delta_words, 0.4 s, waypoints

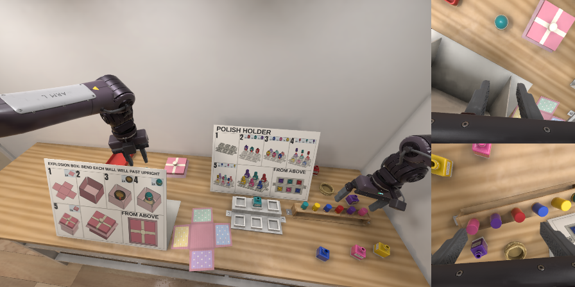R 503 589 324, -12 99 3, -96 -12 24, 110. L -284 485 435, 0 100 0, 95 0 31, 40. Base. Camera 699, 0 68 74, 100 0 0

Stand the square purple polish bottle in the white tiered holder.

R right 15 down 10 away 11 ccw 19 tipright 7 L right 0 B500500500
